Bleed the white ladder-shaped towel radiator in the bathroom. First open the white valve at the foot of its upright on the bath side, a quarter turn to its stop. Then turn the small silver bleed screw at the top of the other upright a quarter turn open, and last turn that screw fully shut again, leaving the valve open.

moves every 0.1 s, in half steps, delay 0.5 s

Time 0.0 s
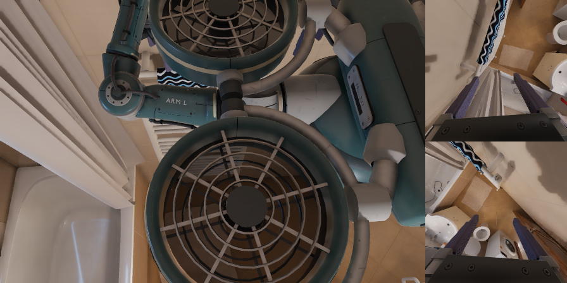C565 R566666398494600500573504568080e623621393 L468666387502600508553505415080e461627331

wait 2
Re492518501
Re490530503 Le500500500
R502500501503500502500e494532501 L500518497499504504500e500496500
R502496504509500505500e504520501 L499544494497512510500e498488483
R503496505514498508500 L499576489496520518500
R505492507518498509500 L498592486496524522500
R507490508520498510500 L500602484495528526500
R505490509520498510500 L498606486495530526500
R505490509520498510500 L498604486495528526500
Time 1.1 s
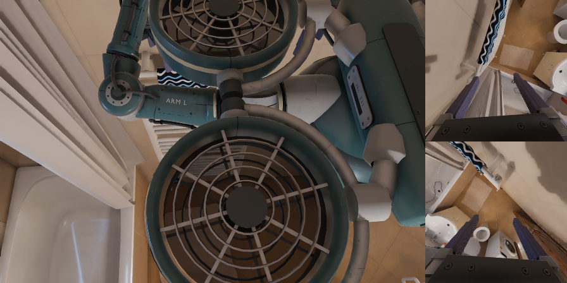C565 R566666398493600503573504568080e622627393 L468670387499600507550506414080e461626330

R505492507520498510500 L498600486494526523500
R505492507519498512500 L501590488496524522500
R503492505515498510500e515518497 L500578490497522520500
L501554493498516516500
R502498501504500501500 L500526497
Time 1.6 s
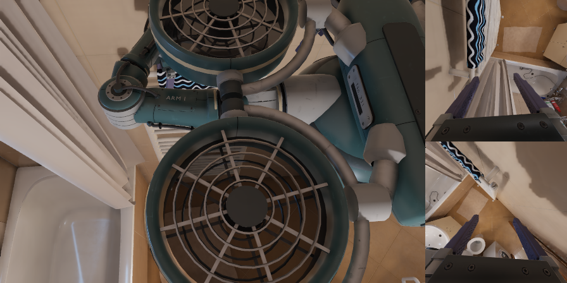C565 R567664400484597518572499570080e628627393 L468694383480598504528510405080e461628329

L500506500
hold
hold
hold
Le501508496
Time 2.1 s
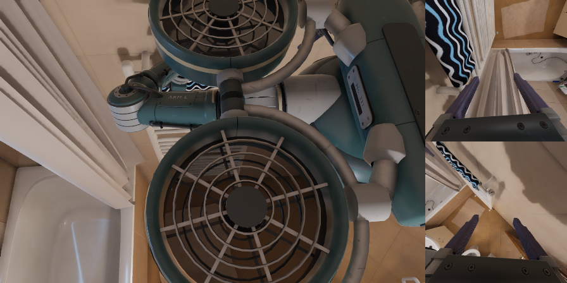C565 R568662401478593528571496570080e631629392 L468710381467594506512510401080e462637331

Le503518492
Le505522491
Le506526489
Le507530488
Le510538487
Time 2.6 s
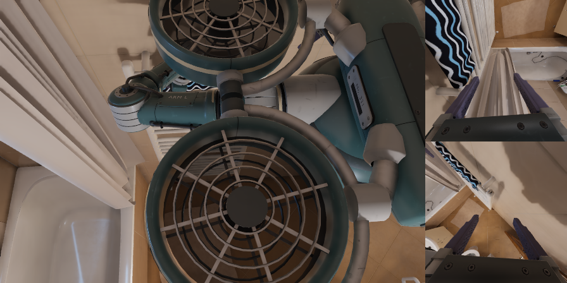C565 R568662401478593529571495570080e631629392 L468710381467594506512510401080e462637331

L499500502e514544485
Le520552485
Le524556486
Le531562486
Le536564490
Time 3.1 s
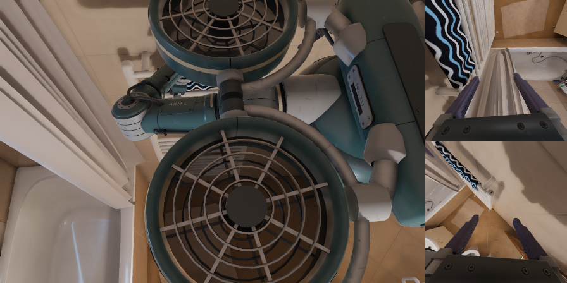C565 R568662401478593529571495570080e631629392 L468710381467594506512510401080e464644329

Le542564492
Le538554497
hold
hold
hold
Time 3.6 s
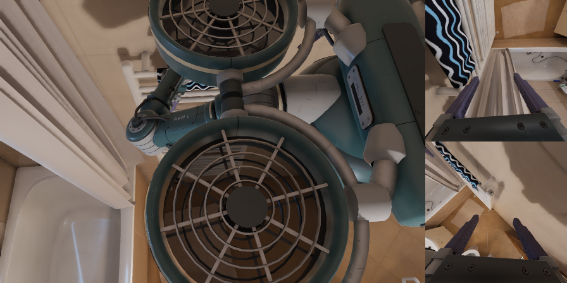C565 R568662401478593529571495570080e631629392 L468710381467594506512510401080e470657325

hold
R500502500 L500502500
R500506500 L500506500e503510500
R500514500e500514500 L501512498e503518500
R500522500e500522500 L501520498e503524500
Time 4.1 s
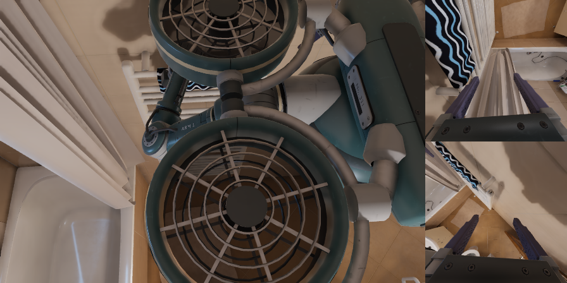C565 R568662401478593529571495570080e631629392 L468710381467594506512510401080e475664325

R500528500e500528500 L500528500e500528500
R500534500e500534500 L499536502e500534500
R500542500e500542500 L500542500e500542500
R500548500e500548500 L500546500e500546500
R500554500e503552500 L500554500e501550498
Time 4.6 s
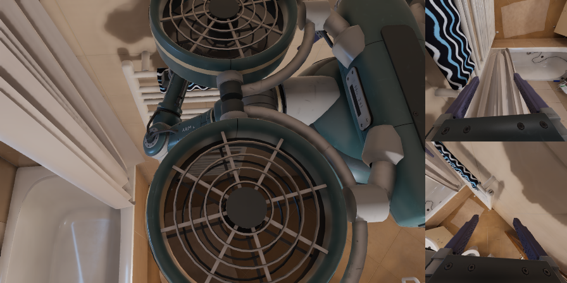C565 R568665401478593529571495570080e631632392 L468712381467594506512510401080e475667325

R500556500e503554500 L500558500e501550498
R500554500e503552500 L500554500e501550498
R500550500e501550498 L500550500e500548500
R500546500e500548500 L500546500e500548500
R500546500e500548500 L500546500e500548500
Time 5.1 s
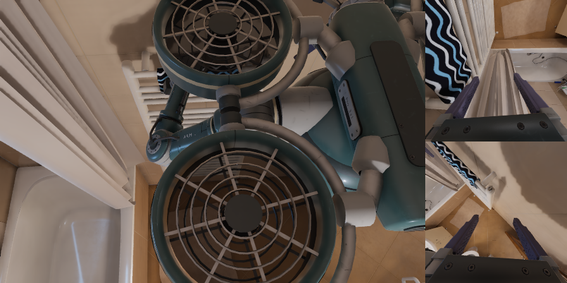C565 R568675401478593528571495570080e631642392 L468723381467594506512510401080e476677325

R500546500e500546500 L500546500e500548500
R500548500e500548500 L500548500e500548500
R500548500e501548498 L500550500e500548500
R500546500e500546500 L500546500e500546500
R500548500e501546498 L500546500e500546500
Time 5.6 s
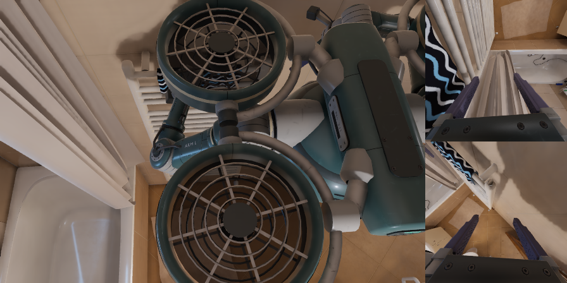C565 R568688401478593529571495570080e631654392 L468735381467594506512510401080e476688324

R500546500e500546500 L500546500e500546500
R500546500e500546500 L500546500e500546500
R500542500e500544500 L500544500e499546502
R500546500e500548500 L500546500e500548500
R500548500e500548500 L500546500e500548500
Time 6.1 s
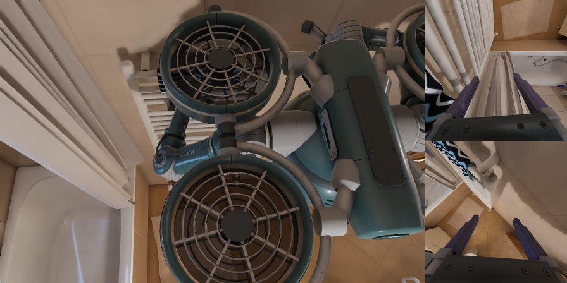C565 R568701401478593529571495570080e631665392 L468748381467594506512510401080e476700324

R500552500e501550498 L500550500e500548500
R500548500e501548498 L500548500e500548500
R500546500e500548500 L500548500e500548500
R500546500e500548500 L500548500e500548500
R500548500e500548500 L500548500e500548500
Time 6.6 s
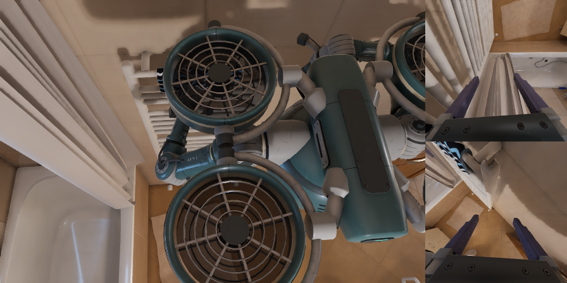C565 R568712401478593528571495570080e631677392 L468759381467594506512510401080e476711324

R500548500e501548498 L500548500e500548500
R500546500e500548500 L500546500e500548500
R500548500e500548500 L502548501e500548500
R500546500e500546500 L500544500e499546502
R500550500e501548498 L500550500e500548500
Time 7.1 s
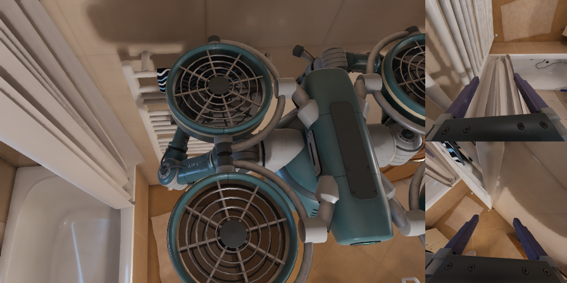C565 R568722401478593528571495570080e631688392 L468770381467594506512510401080e476723324

R500550500e501548498 L500550500e500548500
R500548500e500548500 L500550500e500548500
R500546500e500548500 L500544500e500548500
R500546500e500548500 L500546500e500548500
R500546500e500548500 L500546500e500548500
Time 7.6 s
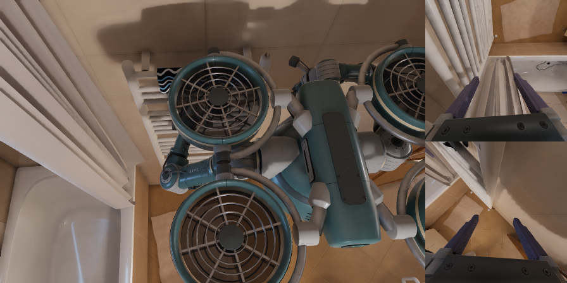C565 R568734401478593529571495570080e631700392 L468781381467594506512510401080e476734324

R500548500e500550500 L500550500e500548500
R500548500e500548500 L500548500e500548500
R500548500e500546500 L500546500e500546500
R500546500e500544500 L500544500e500546500
R500544500e500544500 L500544500e499546502
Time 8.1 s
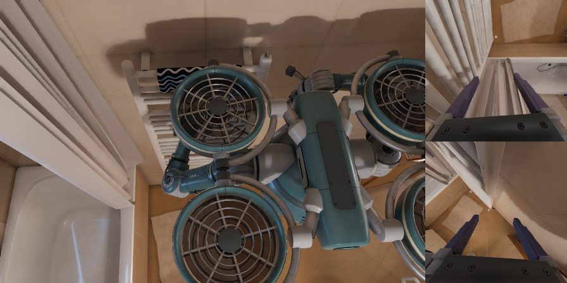C565 R568746401478593529571495570080e631711392 L468794381467594506512510401080e476746324

R500540500e500544500 L500540500e499546502
R500534500e499540502 L500534500e498542503
R500526500e499530502 L499526502e499532502
R500518500e500520500 L500520500e499522502
R500512500 L500512500e500512500
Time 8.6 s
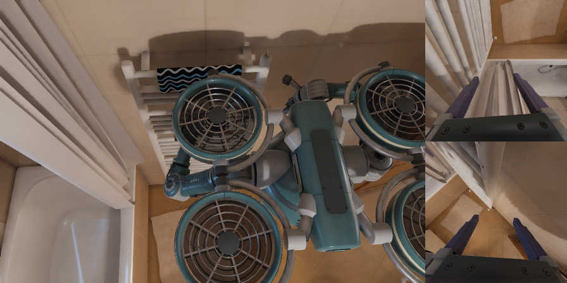C565 R568757401478593529571495570080e631723392 L468805381467594506512510401080e476757324

hold
hold
hold
hold
R500506500 L500506500
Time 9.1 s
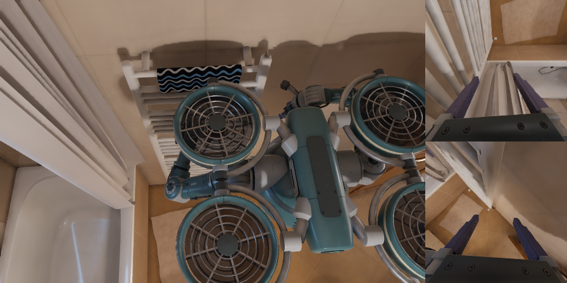C565 R568762401478593529571495570080e631729392 L468810381467594506512510401080e475764325

R500512500e500512500 L500512500e500512500
R500520500e500522500 L500520500e500520500
R500526500e500528500 L500528500e500530500
R500534500e500534500 L500534500e500534500
R500542500e500540500 L500542500e500542500
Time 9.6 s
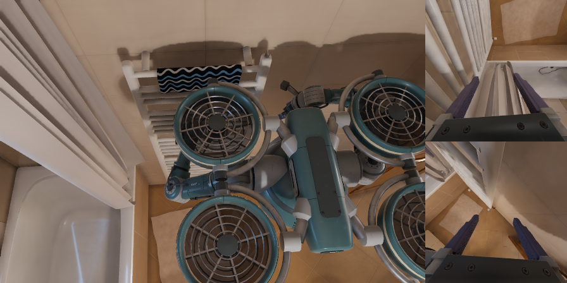C565 R568763401478593529571495570080e631729392 L468810381467594506512510401080e475764325

R500548500e500548500 L500548500e500546500
R500552500e501550498 L500552500e501548498
R500556500e503552500 L500556500e502548497
R500554500e503550500 L500554500e501546498
R500548500e500548500 L500548500e500546500
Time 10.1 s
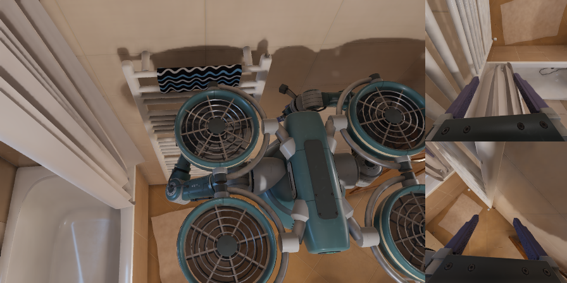C565 R568771401478593528571495570080e631736392 L468819381467594506512510401080e475771325

R500546500e500548500 L500546500e500546500
R500544500e500546500 L500544500e500546500
R500544500e500544500 L500544500e500546500
R500546500e500546500 L500546500e500546500
R500548500e501548498 L500548500e500546500
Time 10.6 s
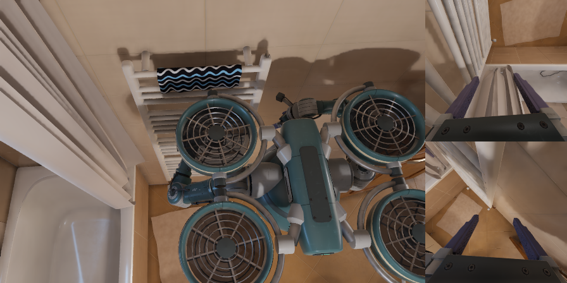C565 R568783401478593528571495570080e631748392 L468831381467594506512510401080e476783325

R500546500e500546500 L500546500e500546500
R500544500e500544500 L500544500e500546500
R500546500e500546500 L500546500e500546500
R500546500e500546500 L500546500e500546500
R500546500e500546500 L500546500e500546500
